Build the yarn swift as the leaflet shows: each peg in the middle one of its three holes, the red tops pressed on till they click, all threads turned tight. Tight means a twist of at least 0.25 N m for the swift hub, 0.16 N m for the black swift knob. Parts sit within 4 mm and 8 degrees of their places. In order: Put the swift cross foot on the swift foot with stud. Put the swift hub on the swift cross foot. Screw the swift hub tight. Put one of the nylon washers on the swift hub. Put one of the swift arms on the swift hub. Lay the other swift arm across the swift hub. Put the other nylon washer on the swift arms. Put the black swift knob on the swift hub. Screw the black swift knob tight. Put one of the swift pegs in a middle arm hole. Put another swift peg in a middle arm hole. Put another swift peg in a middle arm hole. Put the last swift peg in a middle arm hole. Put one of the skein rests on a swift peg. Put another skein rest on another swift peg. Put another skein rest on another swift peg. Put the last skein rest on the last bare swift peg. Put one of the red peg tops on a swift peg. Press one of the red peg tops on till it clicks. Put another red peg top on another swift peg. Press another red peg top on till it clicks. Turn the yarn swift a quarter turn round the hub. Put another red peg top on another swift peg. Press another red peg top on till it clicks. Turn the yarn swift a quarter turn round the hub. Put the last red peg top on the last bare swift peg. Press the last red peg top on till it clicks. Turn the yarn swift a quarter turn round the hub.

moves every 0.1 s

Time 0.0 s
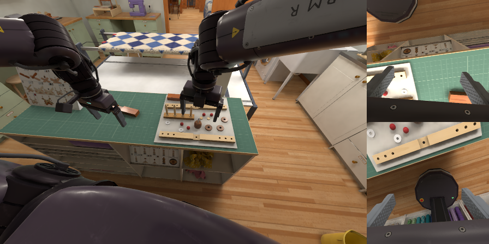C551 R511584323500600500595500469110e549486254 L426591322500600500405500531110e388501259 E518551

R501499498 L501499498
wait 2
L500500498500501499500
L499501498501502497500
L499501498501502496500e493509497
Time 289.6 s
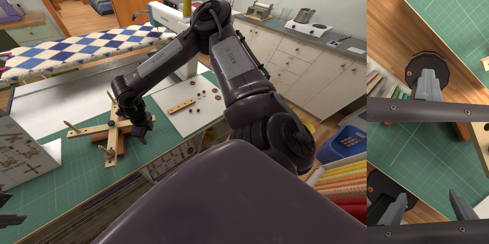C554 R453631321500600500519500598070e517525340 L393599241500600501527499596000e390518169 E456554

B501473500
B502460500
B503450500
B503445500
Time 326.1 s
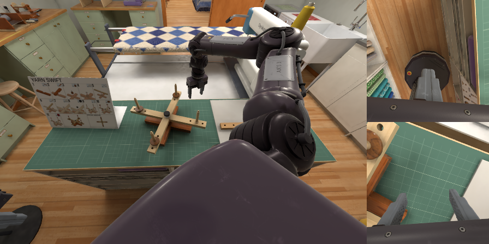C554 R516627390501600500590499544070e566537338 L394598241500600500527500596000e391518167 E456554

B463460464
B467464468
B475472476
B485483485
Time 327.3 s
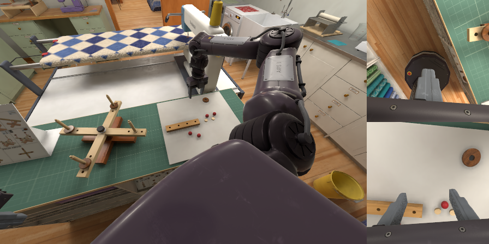C555 R514628390499600500590501544070e561537337 L392597240499600500527500596000e386518166 E456554

B481470477
B489482486
hold
hold
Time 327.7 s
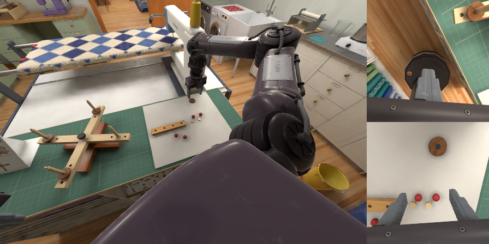C555 R513627390500600500590500544070e561537338 L391598240499600500527500596000e387518167 E456554

hold
hold
hold
hold
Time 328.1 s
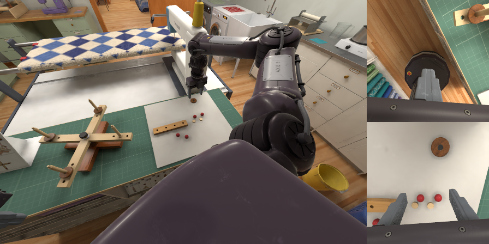C554 R515627390500600500590500544070e564537338 L392598241500600500527500596000e389518168 E456554

hold
hold
hold
hold
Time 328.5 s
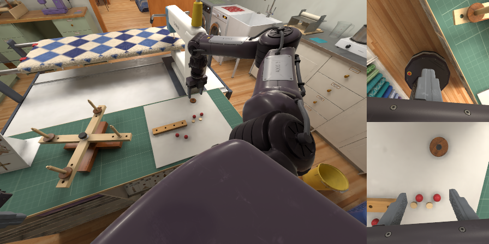C554 R515627390500600500590500544070e563537338 L392598241500600500527500596000e389518168 E456554

R501504503
R502510508
R501518515
R501524522
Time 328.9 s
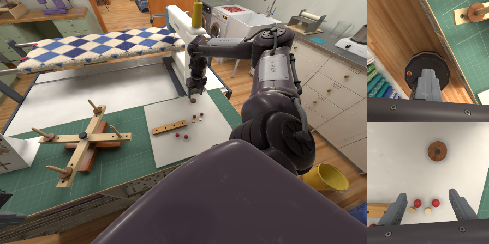C554 R515632395500600500590500544070e559538340 L392598241500600500527500596000e388518168 E456554

R501528527
R501529528e465524510
R501525523e467525507
R502520517e470521503
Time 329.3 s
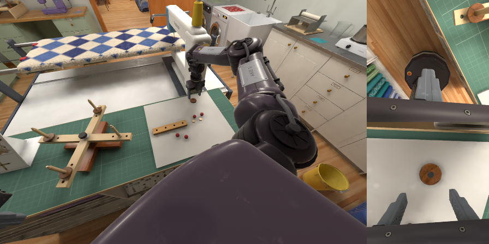C555 R516645406500600499590500544070e545547343 L392598241500600500527500596000e389518167 E456554

R501512511
R501506504
R500501501
hold
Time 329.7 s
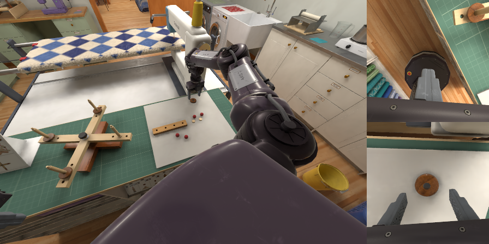C554 R516648410500600500590500544070e539550344 L392598241500600500527500596000e389518167 E456554

hold
R500502498
R499505499
R498510500
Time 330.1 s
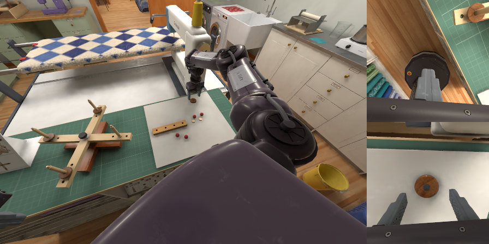C554 R515650410500600500590500544070e538551344 L392598241500600500527500596000e389518167 E456554

R498515500
R499515499
R499512498
R500508498
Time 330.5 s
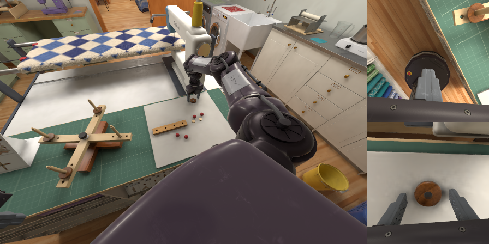C554 R515656411500600500590500544070e534556344 L392598241500600500527500596000e389518167 E456554

R500503499
R501500498
R501499498
hold
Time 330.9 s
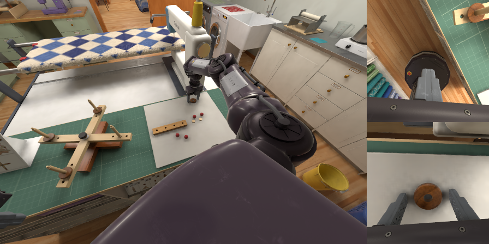C554 R515658411500600500590500544070e533557344 L392598241500600500527500596000e389518167 E456554

R500499498500500500460
R500498498500500500460
R501498498501500500460
R501499497501500500460
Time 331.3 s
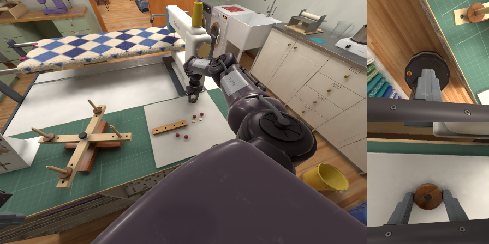C554 R515658411500600500590500544047e534557344 L392598241500600500527500596000e389518167 E456554

R501499497500500500460
R500499498500500500490
R500499498500500500490
R500499498500500500490
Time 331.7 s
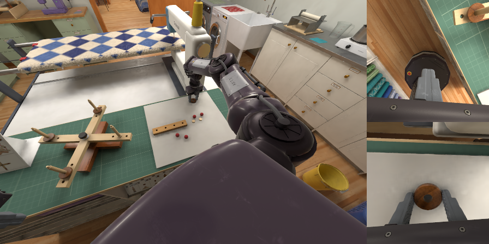C554 R515658411500600500590500544047e534557344 L392598241500600500527500596000e389518167 E456554

hold
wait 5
R501499497
hold
hold
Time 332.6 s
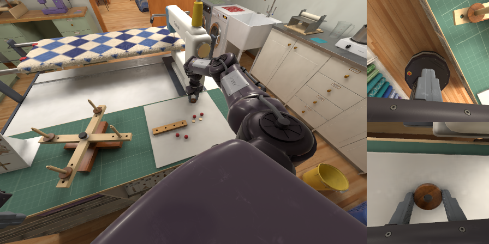C554 R515658411500600500590500544047e534557344 L392598241500600500527500596000e389518167 E456554

hold
R501495498
R500491497
R495485494500499500500
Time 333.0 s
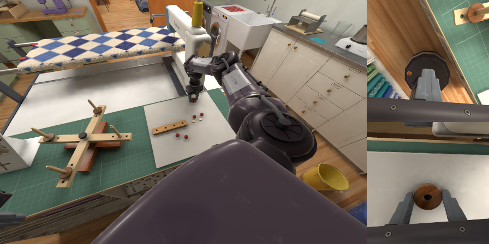C554 R514656410500600500590500544047e535556344 L392598241500600500527500596000e389518167 E456554

R489480489500497500500
R480477481500494500500
R470477474500492500500
R461477468500490500500e503482500
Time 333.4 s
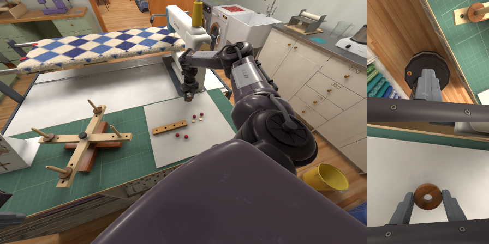C554 R504646402500600501585500553047e541549344 L392598241500600500527500596000e388518167 E456554

R456478465499488500500
R455478464499487500500
R455478463500487500500
R456478463500488500500
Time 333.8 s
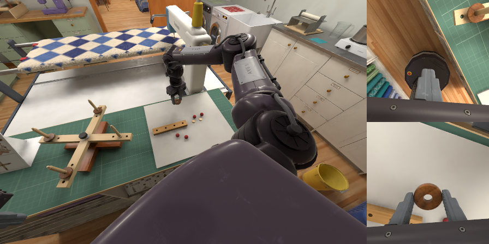C554 R484637386500600501573499568047e541543344 L392598241500600500527500596000e389518167 E456554

R456479464500488500500e478489500
R456479465499488500500e472487499
R456478464499488500500
R456479464500489500500e468485496
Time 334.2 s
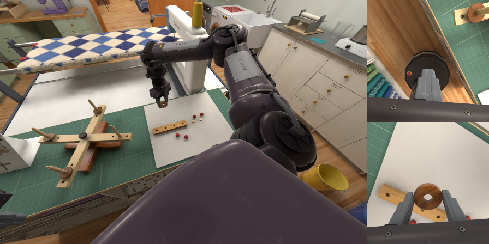C554 R464628371500600500559500580047e531537344 L392598241500600500527500596000e389518168 E456554

R455479464500491500500e463482493
R456478464500494500500e462481490
R456478464500496500500e462484488
R456478465e460485485
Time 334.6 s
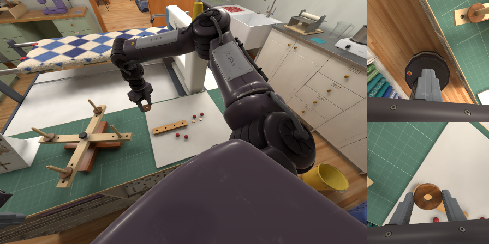C554 R444619356501600500552499585047e516529340 L392598241500600500527500596000e389518168 E456554

R456479465e458485481
R457479465e459487478
R457479465e458486473
R457482465e458490470
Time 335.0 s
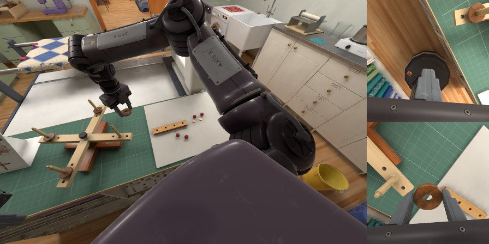C554 R425610340501600500552499585047e499522330 L392598241500600500527500596000e389518168 E456554

R458486466500500501500e459498470
R464492470e464504472
R472497476e470506475
R483500485
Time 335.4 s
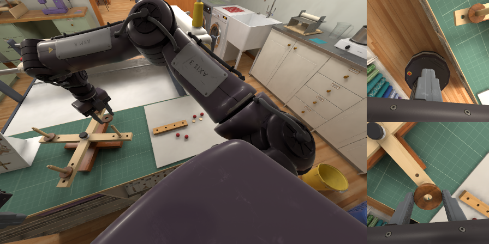C554 R410607328501600500552499585047e484522319 L393598241500600500527500596000e390518168 E456554

R492500492
R498500497
hold
hold
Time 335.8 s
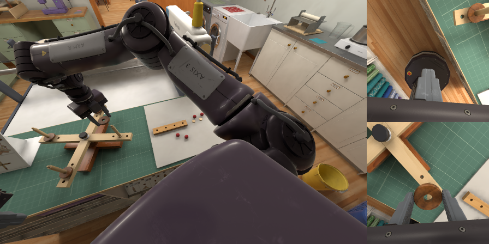C554 R408607327500600500552500585047e482523316 L393598241500600500527500596000e389518168 E456554

hold
hold
hold
R503499501
R504500502
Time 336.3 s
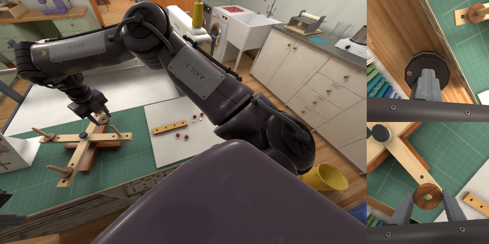C554 R408607327500600500552500585047e482523316 L393598241500600500527500596000e389518168 E456554

hold
hold
hold
R507501497
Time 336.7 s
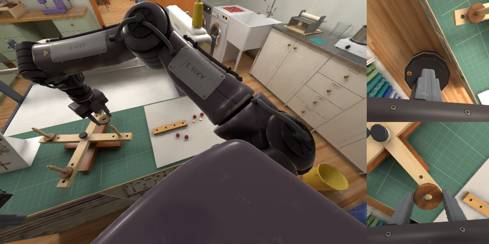C554 R409607327500600500552500585047e482523317 L393598241500600500527500596000e389518168 E456554

R512502494
R515504492500500500500
R516506492
R511506494
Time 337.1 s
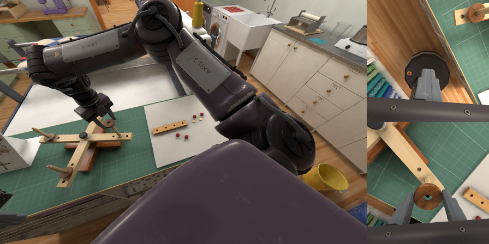C554 R414610324500600501552499585047e487522321 L392598241500600500527500596000e389518168 E456554

R506504497
R503502499
hold
hold
hold
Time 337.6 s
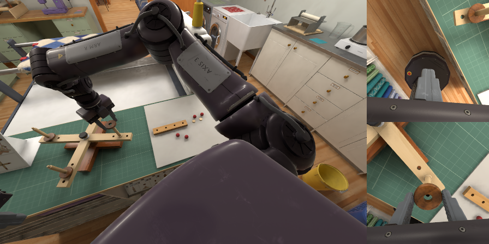C554 R415611324501600500552499585047e488523322 L392598241500600500527500596000e389518168 E456554

R502502500
R502505500
R502510500
R502514500
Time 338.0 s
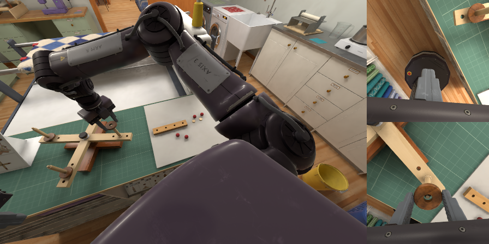C554 R415614324501600500552499585047e487525323 L392598241500600500527500596000e389518168 E456554

R502520499
R502523499500500500500
R502525500
R502525500
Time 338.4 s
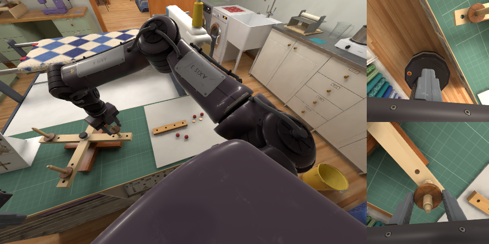C554 R415623324501600500552499585047e486530323 L392598241500600500527500596000e389518168 E456554

R502524499e492514497
R502521500e494510497
R502514500
R502507500
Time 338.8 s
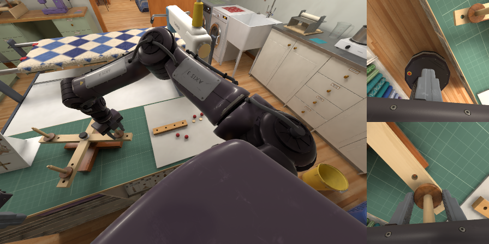C554 R415633324501600500552499585047e484534323 L392598241500600500527500596000e389518168 E456554

R502502500
hold
hold
hold
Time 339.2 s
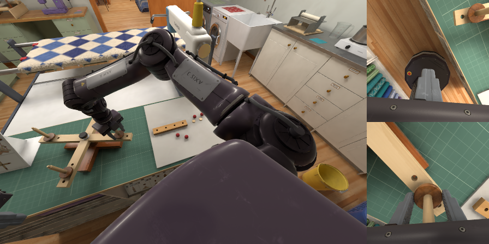C554 R415633324501600500552499585047e484535323 L392598241500600500527500596000e389518168 E456554

R502500499500500500523
hold
hold
R501499500
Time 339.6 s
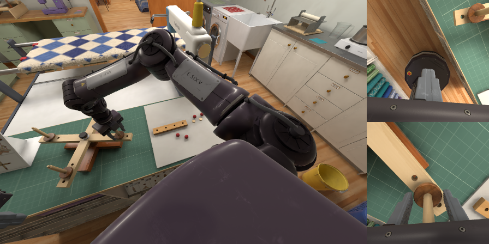C554 R415633324501600500552499585058e484535323 L392598241500600500527500596000e389518168 E456554

hold
R502499500
hold
hold
hold
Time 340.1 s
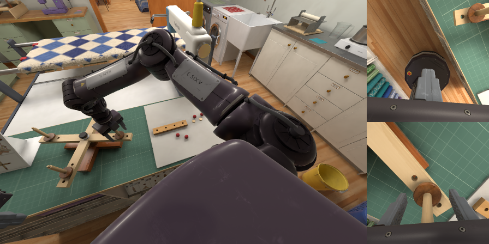C554 R415633324501600500552499585070e484535323 L392598241500600500527500596000e389518168 E456554

R504495499500500500496
R508491497500500500488
R518489494
R530490491500500500480
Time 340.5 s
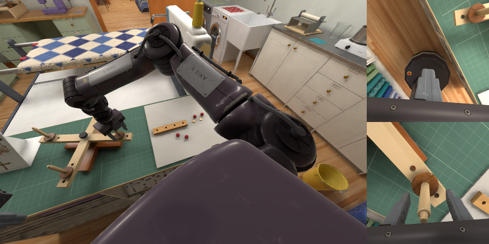C554 R420630322501600501552499585051e488533326 L393598241500600500527500596000e390518168 E456554

R542494488
R551500487499500500496e536494522
R556506489e539497521
R558510492500500500500e540502519
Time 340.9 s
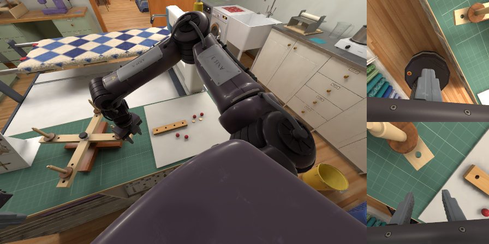C554 R442631317501600500552500585046e504530336 L392598241500600500527500596000e389518168 E456554

R558512496e542504517
R557512500e543505514
R557512505e546505511
R557512509e551511509
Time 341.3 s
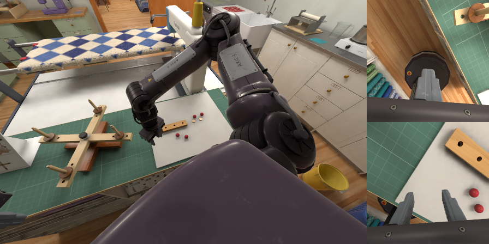C554 R467636318500600500552500585046e524531342 L392598241500600500527500596000e389518168 E456554

R556512513e559518507
R554512517e559518501
R552512521500500500500e559521494
R549511523
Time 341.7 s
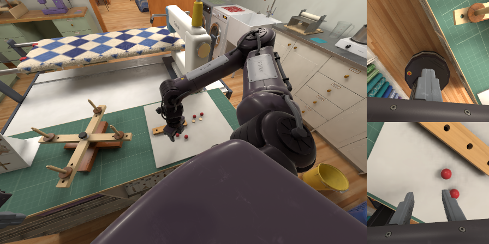C554 R489642327500600500552500585046e551539342 L392598241500600500527500596000e389518168 E456554

R542510521
R532508517
R520505512
R511502507
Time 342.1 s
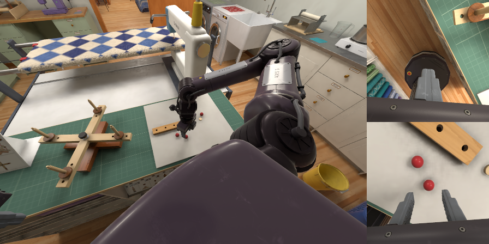C554 R501645334500600500552500585046e567544337 L392598241500600500527500596000e388518168 E456554

Re504506499
R501499500
hold
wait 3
R500500499
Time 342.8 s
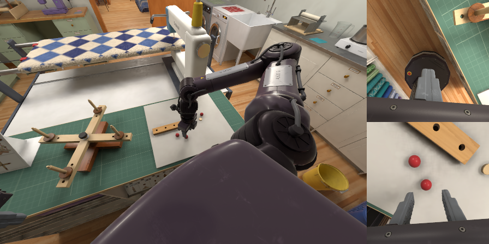C554 R502645334500600500552500585046e569546336 L392598241500600500527500596000e388518168 E456554

R499499498
hold
R500499499
hold
hold
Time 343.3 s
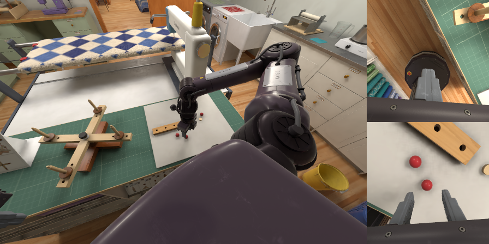C554 R502645334500600500552500585046e569546336 L392598241500600500527500596000e389518168 E456554

R500504499
R500510499
R499517499
R499522499
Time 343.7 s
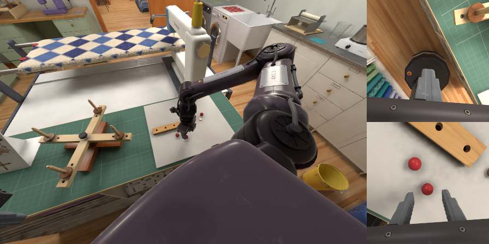C554 R501651334500600500552500585046e567547337 L392598241500600500527500596000e388518168 E456554

R500521499
R500517499
R500510499
R500505499
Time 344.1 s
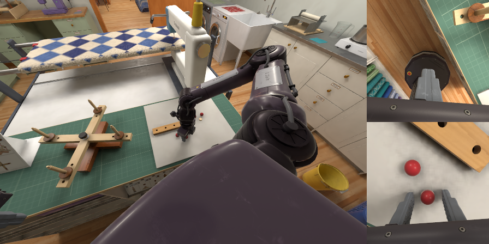C554 R501657334500600500552500585046e564549339 L392598241500600500527500596000e389518168 E456554

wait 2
R501499499500500500460
R501499499500500500460
R500499500500500500460
hold
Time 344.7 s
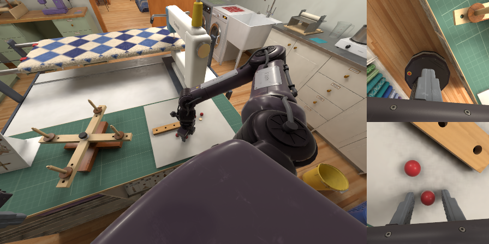C554 R501658334500600500552500585037e563549339 L392598241500600500527500596000e389518168 E456554

hold
R501499499500500500470
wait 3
R500500499
hold
hold
